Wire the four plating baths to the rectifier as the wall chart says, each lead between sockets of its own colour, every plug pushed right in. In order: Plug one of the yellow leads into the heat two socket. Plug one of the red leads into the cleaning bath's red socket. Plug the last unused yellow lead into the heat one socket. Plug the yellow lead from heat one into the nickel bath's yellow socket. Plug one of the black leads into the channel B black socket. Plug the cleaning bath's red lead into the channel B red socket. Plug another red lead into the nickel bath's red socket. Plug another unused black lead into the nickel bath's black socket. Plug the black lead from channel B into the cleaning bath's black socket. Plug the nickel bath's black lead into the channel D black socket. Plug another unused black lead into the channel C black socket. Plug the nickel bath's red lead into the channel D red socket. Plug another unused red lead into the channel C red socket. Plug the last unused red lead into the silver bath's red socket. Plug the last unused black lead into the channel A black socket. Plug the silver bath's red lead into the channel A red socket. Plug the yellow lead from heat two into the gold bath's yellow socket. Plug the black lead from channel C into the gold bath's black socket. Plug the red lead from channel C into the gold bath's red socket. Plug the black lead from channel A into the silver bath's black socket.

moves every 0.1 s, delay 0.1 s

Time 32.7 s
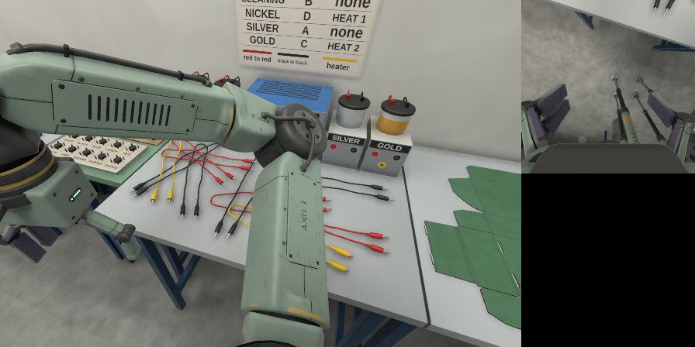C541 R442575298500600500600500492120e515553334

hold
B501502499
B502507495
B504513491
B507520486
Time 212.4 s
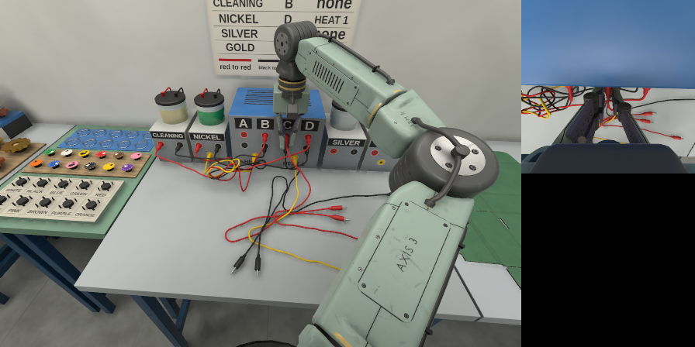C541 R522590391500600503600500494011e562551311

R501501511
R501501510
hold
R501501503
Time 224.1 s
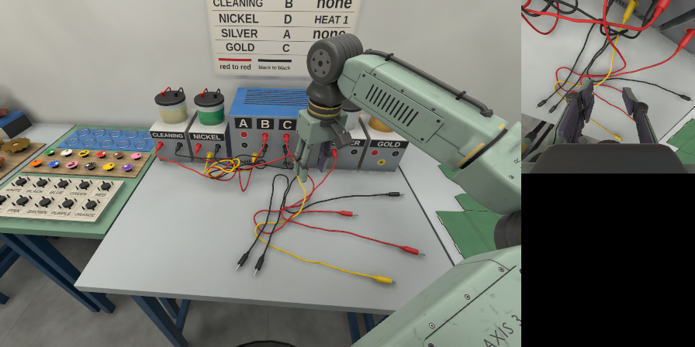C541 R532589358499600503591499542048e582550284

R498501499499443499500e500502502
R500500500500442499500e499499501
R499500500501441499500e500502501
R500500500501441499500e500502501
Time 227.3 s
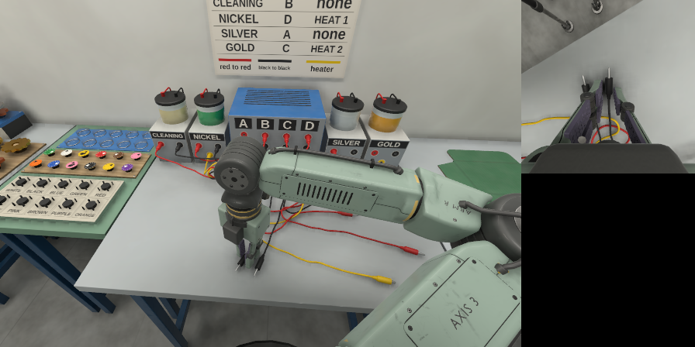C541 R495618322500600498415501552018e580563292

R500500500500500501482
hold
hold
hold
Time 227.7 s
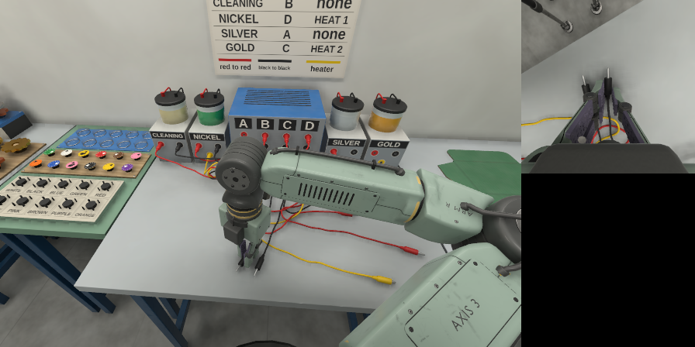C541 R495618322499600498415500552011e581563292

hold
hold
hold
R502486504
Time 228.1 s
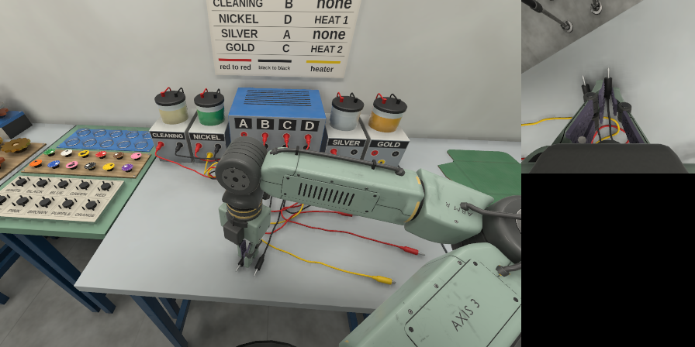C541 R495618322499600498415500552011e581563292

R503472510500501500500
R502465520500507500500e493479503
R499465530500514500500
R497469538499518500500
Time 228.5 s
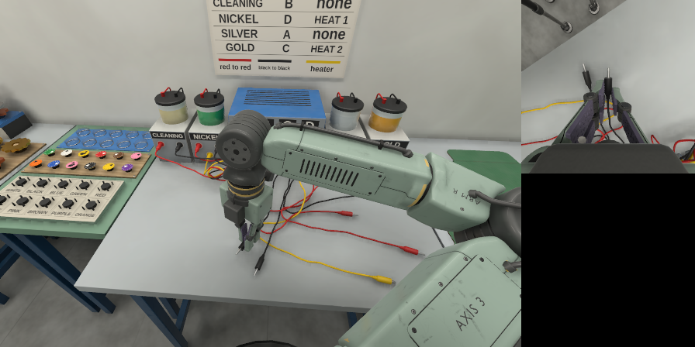C541 R496607327498600498418500558011e580559292

R495473543499519500500
R494478545500518500500e481482518
R494479547501519500500e479481518
R494481547501519500500e479484518
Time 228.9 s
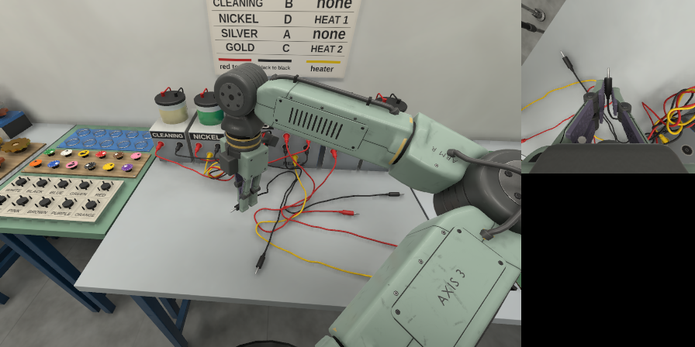C541 R494596345497600497436501577011e573551299

R495484545500521500500e479487517
R497491529500534500500e486485507
R499496512500549499500e494485498
R500499501499556498500e500493496
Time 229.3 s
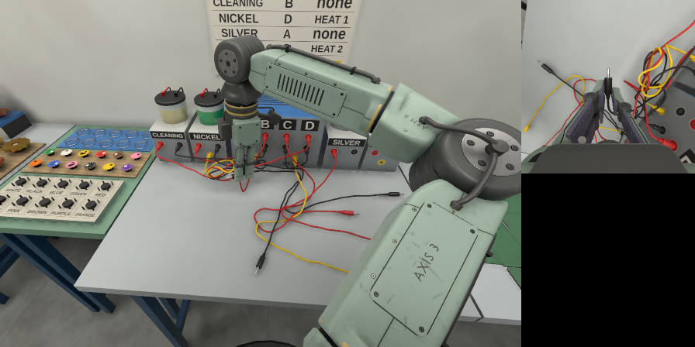C541 R493590360496600497472502596011e564545306

R500501499498558499500
R500501500498558499500e501502500
R500500500498558499500e501505502
R500500500498558499500e501503501
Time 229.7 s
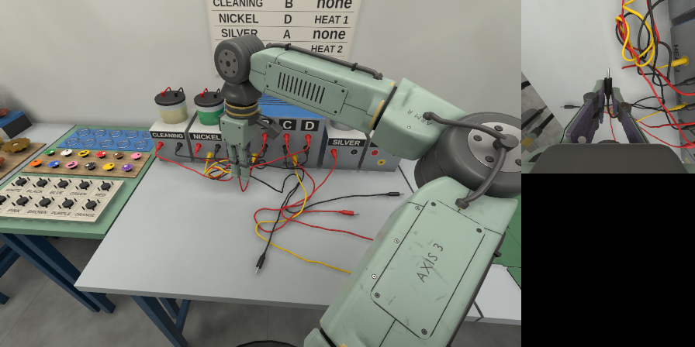C541 R493590360496600498552504586011e564542304

R500500503498556499500e498500502
R498496520499544499500e491503511
R496492539501529499500
R495491550502521499500
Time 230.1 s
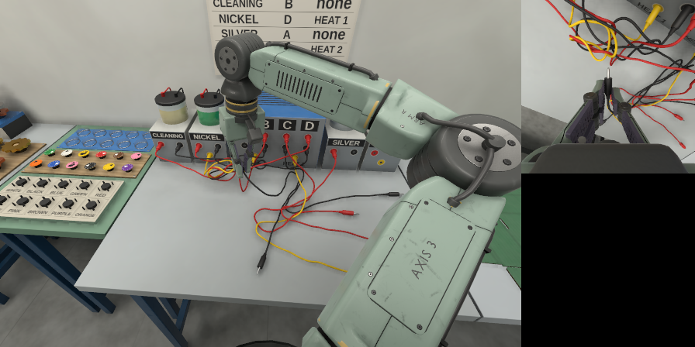C541 R492589365496600499594504533011e563544306

R496494549503518499500
R496503544504518499500e477499517
R497515538504518498500e481501514
R498524522504515498500e491504508
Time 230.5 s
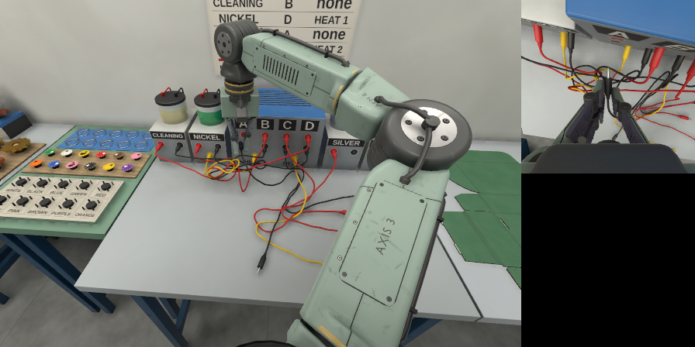C541 R491589384498600502600502507011e553543316

R499528509503512498500e500507503
R501522503502506499500
R501514504501502500500
R501508503
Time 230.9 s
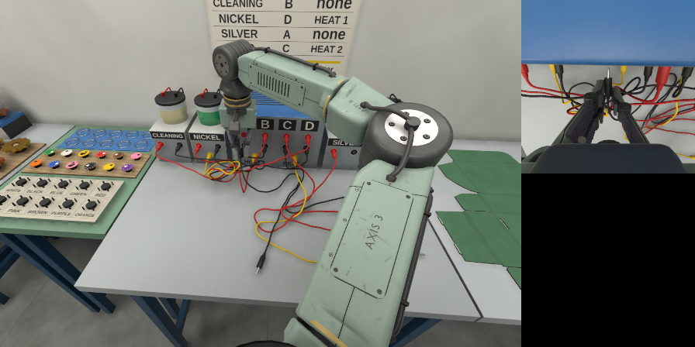C541 R490598388500600506600500493011e550546318

R500503502
hold
hold
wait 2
R501500504498501500500
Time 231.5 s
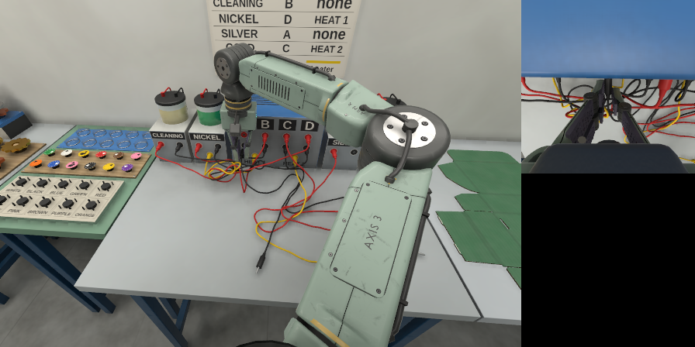C541 R491600389500600506600500493011e551547319

R501500508497501500500
R501501510
R500501510
R501500510
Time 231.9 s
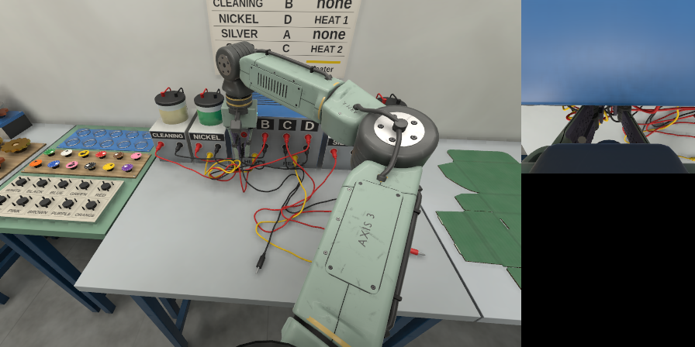C541 R491600392500600503600500492011e548548321

R501501513
R501501513
R501501511
R501502510
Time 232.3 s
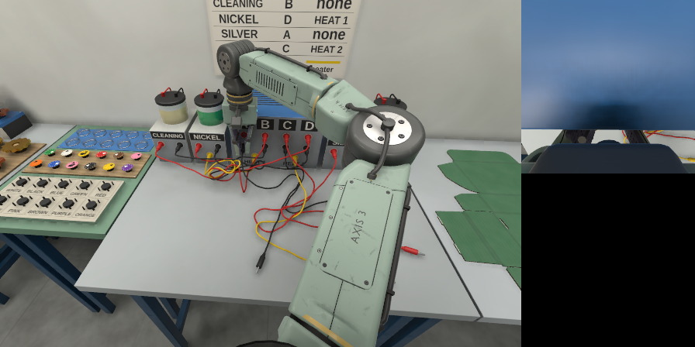C541 R491599395500600502600500492011e545549323

hold
R501501503
R501501501
R501501500
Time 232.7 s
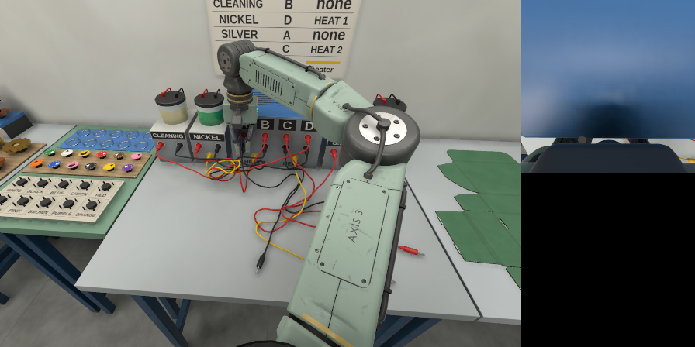C541 R491599396500600502600500492011e545549323

hold
hold
R500501501500500500510
R500501501500500500508e499496499
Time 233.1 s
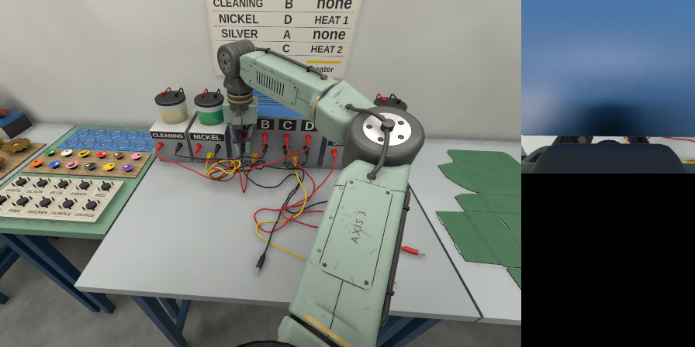C541 R491599396500600503600500492011e546549322

Re499496499
R500499499
hold
hold
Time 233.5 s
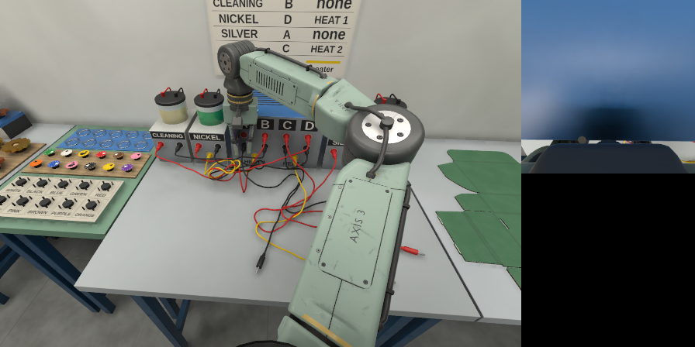C541 R491600396500600503600500492019e545548322

hold
R500486500
R500472496500501500500
R501467481500507500500
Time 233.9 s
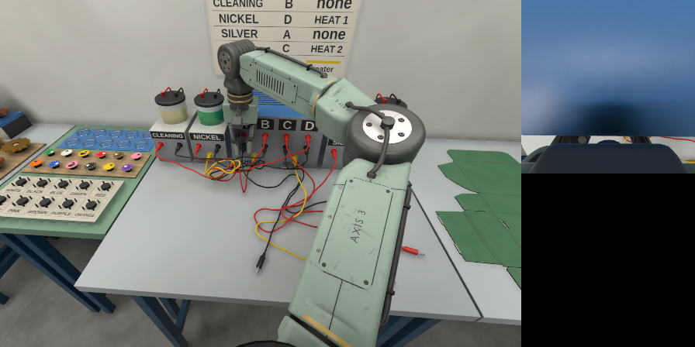C541 R491598396500600503600500492019e545547322

R506474465500514500529e518479480
R522484461499517500500e532489473
R538492464499518500500e540501471
R548499468499518500500e542506468
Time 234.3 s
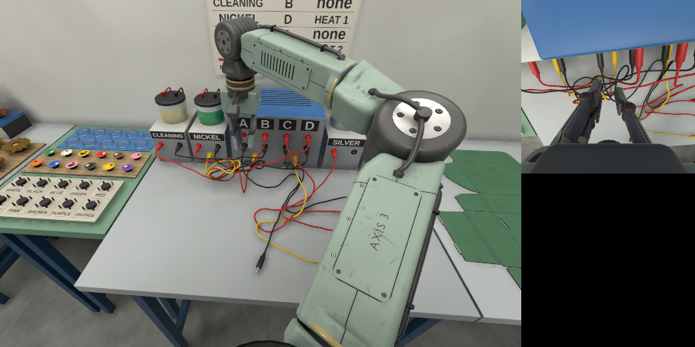C541 R495587384501600504597500477024e552541315

R551500470499518500500e539501463
R551500470498518501500e535498460
R551501470498518501500e532498459
R551502470498518500500e529500458
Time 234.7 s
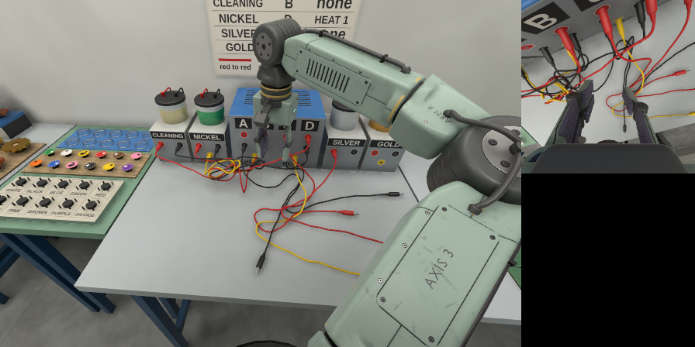C541 R515586371501600503588500453048e568541299

R552505470499518500500e527502456
R547514473499517500500e524506459
R542522476499520500500e520508463
R526518485499534501500e510500476
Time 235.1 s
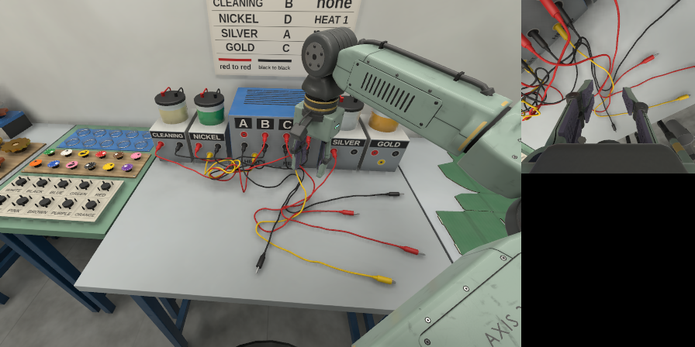C541 R535589359501600502574501432048e580542281

R511508494500549501500e504501490
R500500500500556500500e499497500
R500502500500554500500e501505502
R508511497499539500500
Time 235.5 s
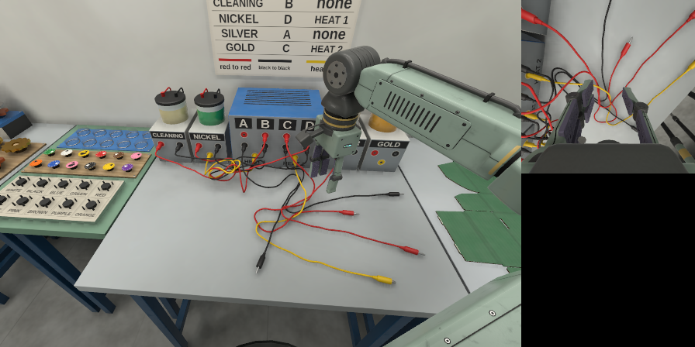C541 R541593355501600501522501402048e582543275

R515521494499522500500
R515522495499509500500
R509514498
R504507500
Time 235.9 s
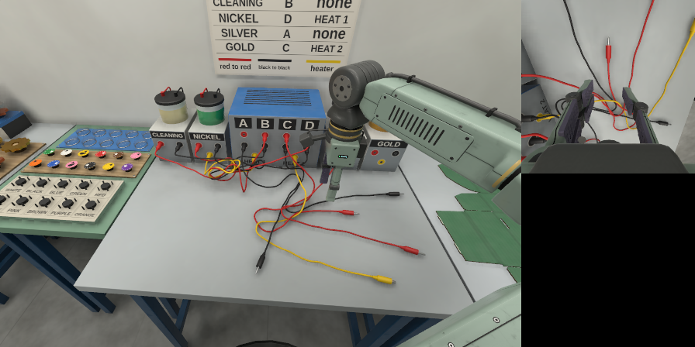C541 R546599354501600500483500401048e584547273

hold
hold
hold
R506509499500500500470
R513517498
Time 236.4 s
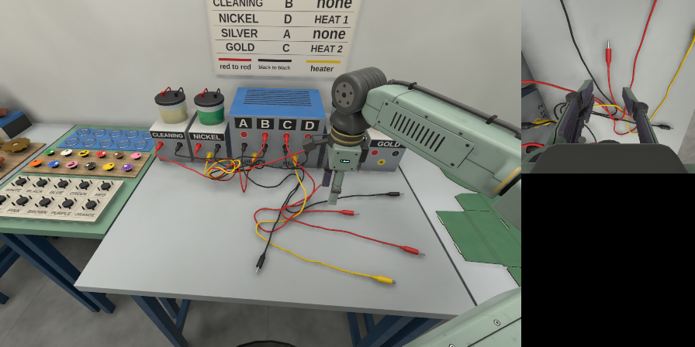C541 R547601354501600500483500401048e585548272

R518524497
R517524497500500499500
R516525497
R514524497
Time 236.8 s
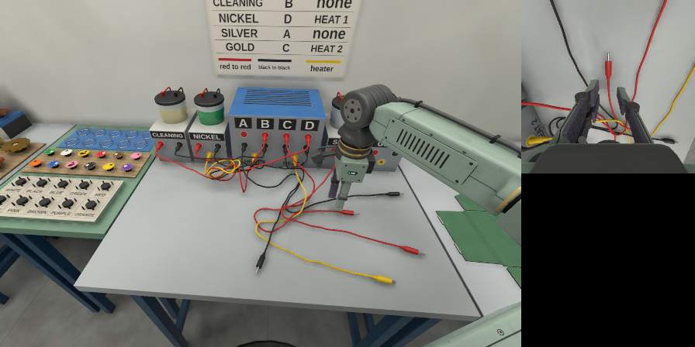C541 R553610353501600500483500401025e587553270

R509518499
R504510500
hold
R500501500
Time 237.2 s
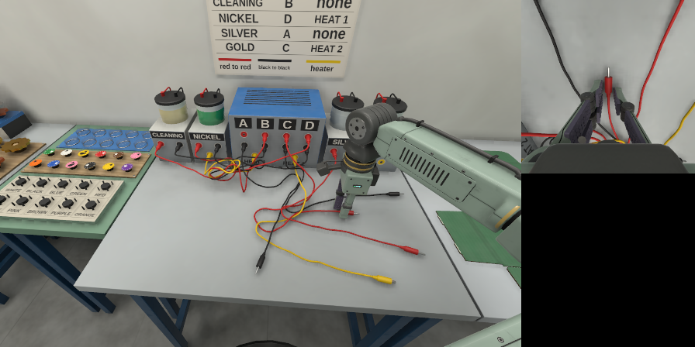C541 R557617352502600500483500401018e589557268

R500500500500500499482
hold
hold
hold
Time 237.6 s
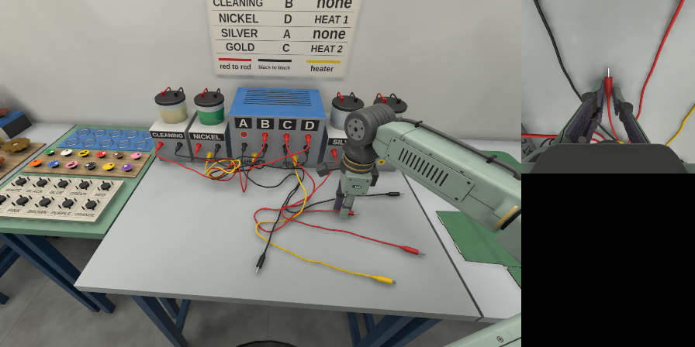C541 R557617352503600500483500401012e589557268

hold
hold
hold
hold
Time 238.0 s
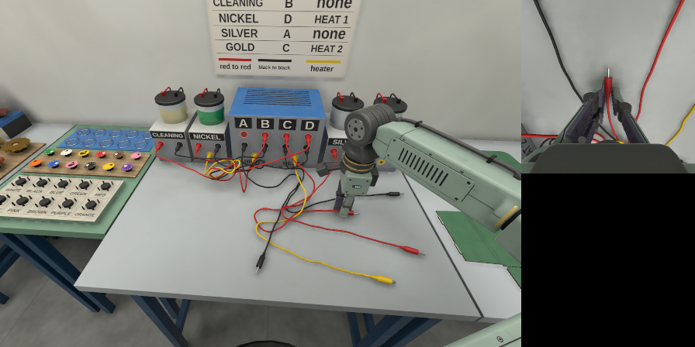C541 R557617352503600500483500401011e589557268

hold
hold
R496487501
R491474501500498500500
R485467502500492500500e494483506
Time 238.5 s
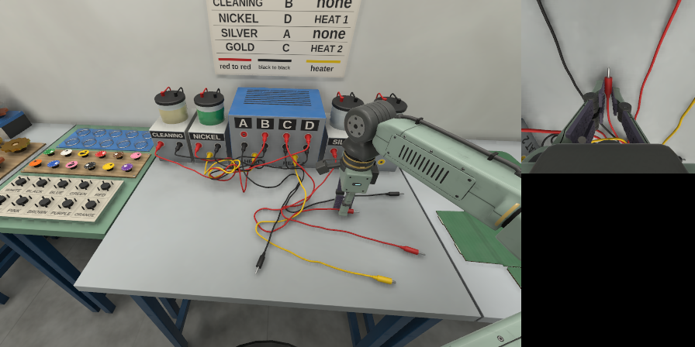C541 R556614352502600500483500401011e589556268

R482470503500485500500e493485510
R478473505500480500500e493488512
R475475505500479500500
R472477506500479500500
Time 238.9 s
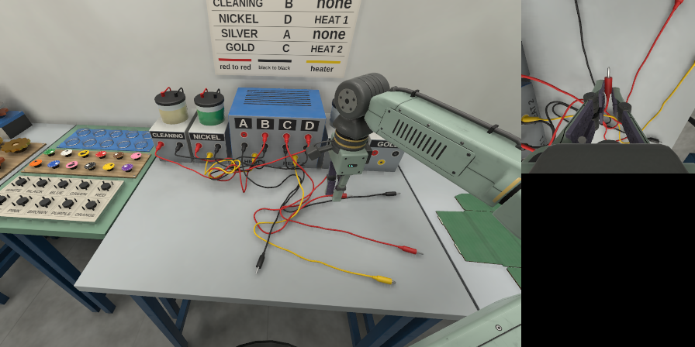C541 R548602354503600501505501400011e586551272

R473479505499480500500
R472479506500480501500
R472479506500480500500
R471481507500480500500e488491520
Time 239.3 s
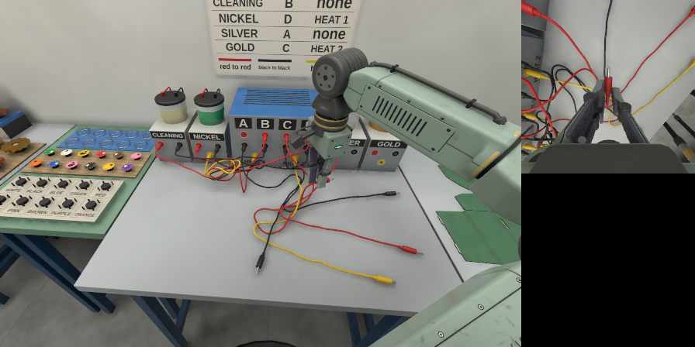C541 R537593356502600501533501406011e583548279

R470483509500480500500e486491522
R470487513500480500500e486495523
R470491516500480500500
R470495517500480500500
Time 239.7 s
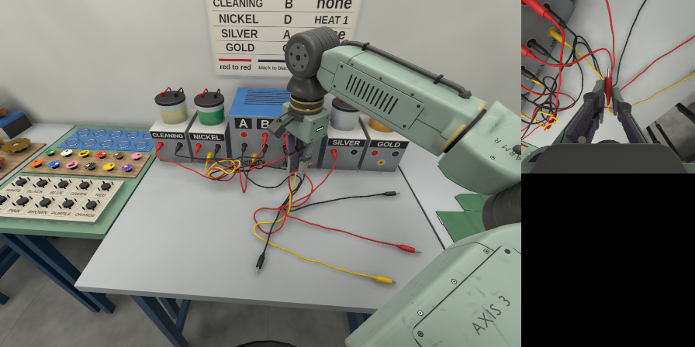C541 R524587361502600502559500419011e578545288

R470497518500480500500
R469498518501480500500
R469498518501480500500e480501525
R469498518500480500500e479500524
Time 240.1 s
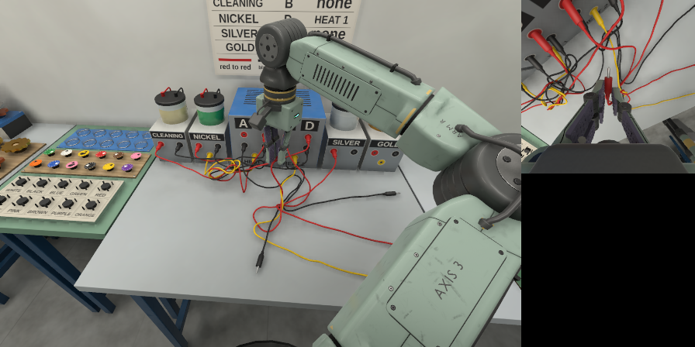C541 R512585368502600502579500439011e570546300

R470498519500480500500e478501524
R469498519501480500500e477502524
R470498519501480501500e477504522
R470497519501480501500e475502521
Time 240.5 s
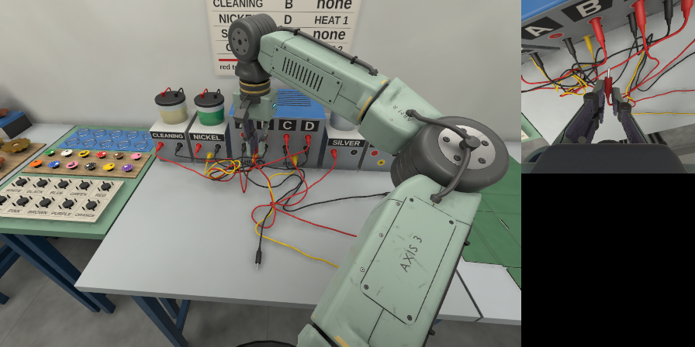C541 R500585376501600503593500464011e561546310

R473499520500480500500
R482506523501483500500
R492513524501487500500
R500515518501493500500
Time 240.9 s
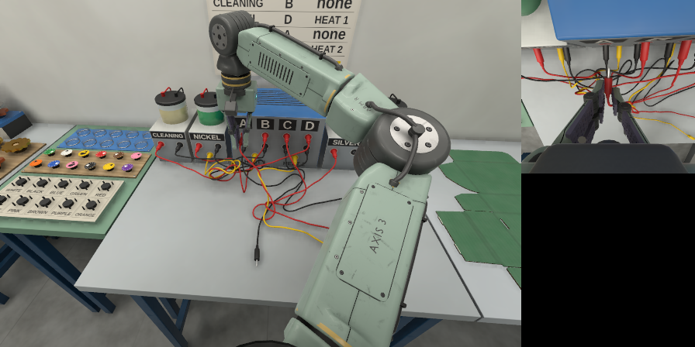C541 R491586385500600503599500489011e551548319

R501512511
R501507505
hold
R500500500
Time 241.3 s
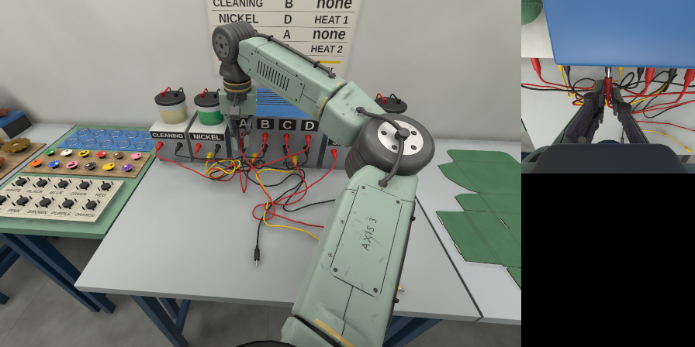C541 R491590389500600503600500494011e549551321

hold
hold
R500500504
R500500508499499500500
R500500510
